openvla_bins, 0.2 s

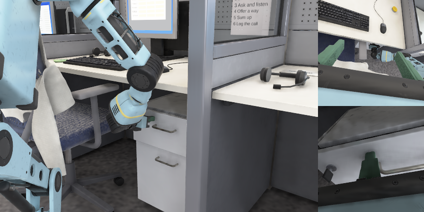R -33 56 1273, 64 -3 77, 76 16 -63, 0. L -490 -504 1028, 67 49 55, 66 -5 -75, 110. Camera 530, -1 -96 -28

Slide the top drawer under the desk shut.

133 127 132 131 128 126 0 128 128 128 128 128 128 255
